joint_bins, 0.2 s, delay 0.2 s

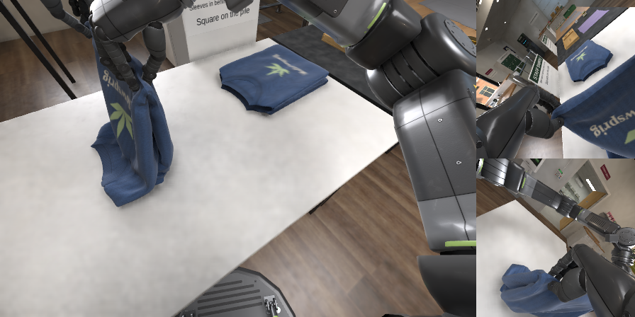R joints 108 17 -71 84 122 -66 -40, 452 109 258, 6 28 -96, -30 92 26, 4, tips 13 31 124, 22 49 125, 2 50 127, -12 49 122, -28 49 109. L joints 119 45 -88 73 109 -62 -24, 644 224 258, 22 -5 -97, -62 76 -18, 2, tips 18 -39 124, 26 -57 125, 8 -56 127, -13 -50 121, -28 -52 109. Torso joints 179. Base. Head -9 46. Camera 153 -5 449, 56 -11 -82, -15 -99 3

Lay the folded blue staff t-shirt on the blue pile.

129 128 128 129 128 129 129 0 128 128 128 128 128 128 128 128 128 128 128 128 128 128 128 128 129 128 129 128 128 128 0 128 128 128 128 128 128 128 128 128 128 128 128 128 128 128 128 151 90 128 128 128
